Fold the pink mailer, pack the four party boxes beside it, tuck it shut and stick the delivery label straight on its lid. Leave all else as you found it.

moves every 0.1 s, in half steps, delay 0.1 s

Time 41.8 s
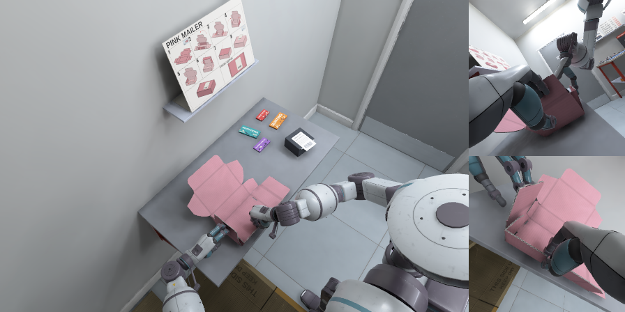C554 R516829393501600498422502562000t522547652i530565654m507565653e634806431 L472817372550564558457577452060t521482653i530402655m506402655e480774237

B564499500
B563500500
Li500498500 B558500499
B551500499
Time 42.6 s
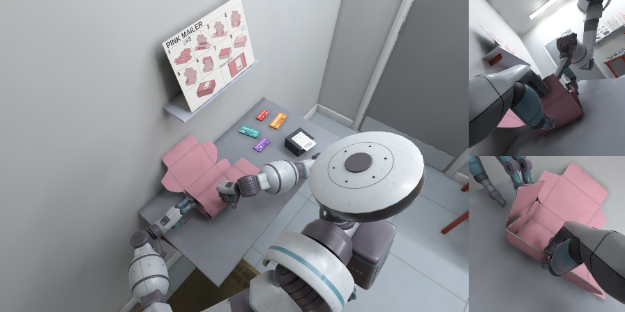C554 R479829423502600497422503562000t522547652i530565654m507565653e598806460 L435817403551564557457577452061t521482653i529401654m506402655e443774267

Li501500500
hold
hold
Li500499500
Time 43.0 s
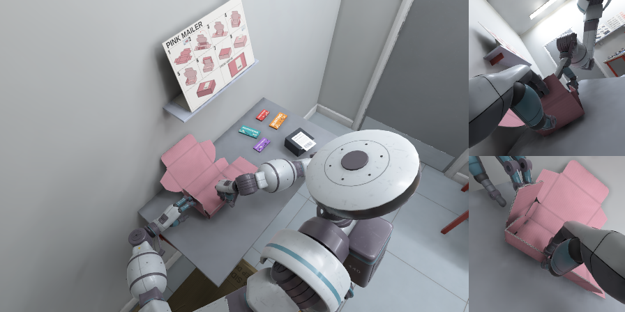C554 R478829424501600498422502562000t522547652i530565654m507565653e596806461 L434817404551564558457577453060t521482653i530402654m506402655e442774268

Li499499500
hold
hold
hold
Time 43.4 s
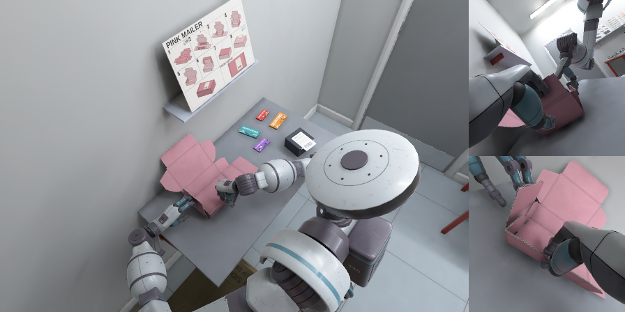C554 R478829424501600498422503562000t522547652i530565654m507565653e596806461 L434817404551564558457577452060t521482653i530402654m506402655e442774268

R479500517 L481500516502496497500
R456500535500498500500 L461502534505494496500t501499500i500500501
R443502543 L451504542506494495500
R444502541 L451504542506492495500i500501500
